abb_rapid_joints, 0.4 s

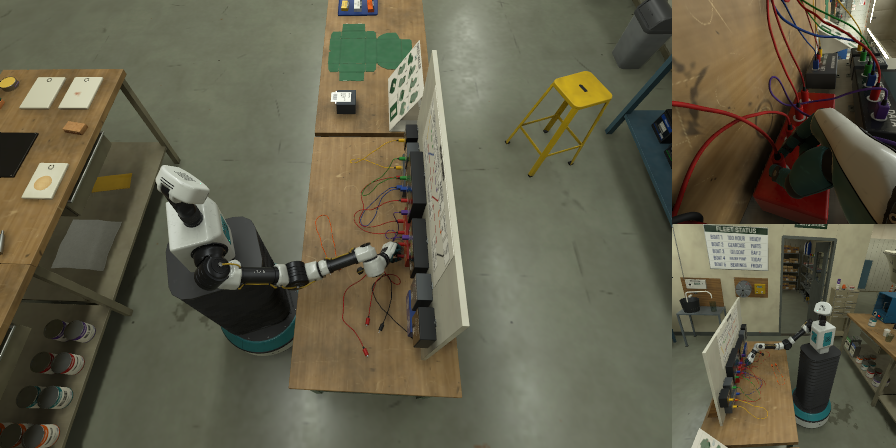R joints 49 3 56 35 -56 -99, 742 -193 58, 68 -18 -71, 27 96 1, 3, tips 17 34 124, 16 58 125, 6 45 63, -10 43 55, -22 42 51. Torso joints 324. Base. Camera 360 -733 1562, 9 46 -88, 96 -29 -5
MoveAbsJ [48.9,2.8,56.1,35.1,-55.8,-98.9], vmax, fine, tool0;
g_MoveTo 3.2;
Set_thumb [17.5,33.7,123.7];
Set_index [15.8,58.4,125.1];
Set_middle [6.3,45.3,62.6];
Set_ring [-9.9,43.4,55.4];
Set_little [-21.9,42.3,50.6];
Set_torso [324.5];
Set_base [0.0,0.0,0.0];

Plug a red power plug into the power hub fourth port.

MoveAbsJ [51.7,3.4,51.4,36.4,-54.3,-100.7], vmax, fine, tool0;
g_MoveTo 0.0;
Set_thumb [18.1,65.6,108.7];
Set_index [22.8,25.5,107.1];
Set_middle [6.3,45.3,62.8];
Set_ring [-10.0,43.5,55.1];
Set_little [-21.5,42.2,50.8];
